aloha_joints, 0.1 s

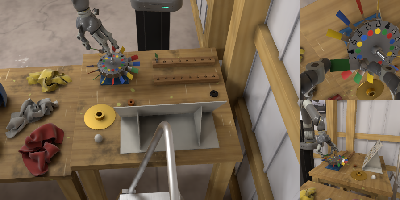R joints 49 23 23 103 -15 63 -117, 546 -224 161, 12 15 -98, 32 93 18, 68, tips 0 -47 176, 30 99 175, 0 45 178, -30 94 176. Torso joints 749. Base. Camera 1717 162 1217, -63 -7 -77, -8 100 -3
[0.859, 0.401, 0.409, 1.793, -0.263, 1.105, -2.034, 0.45, 0.000, -0.047, 0.176, 0.030, 0.099, 0.175, 0.000, 0.045, 0.178, -0.030, 0.094, 0.176, 0.749, 0.000, 0.000, 0.000]

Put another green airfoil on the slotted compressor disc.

[0.867, 0.459, 0.395, 1.793, -0.265, 1.054, -2.094, 0.35, 0.000, -0.034, 0.174, 0.030, 0.099, 0.175, 0.000, 0.025, 0.174, -0.030, 0.094, 0.176, 0.749, 0.000, 0.000, 0.000]
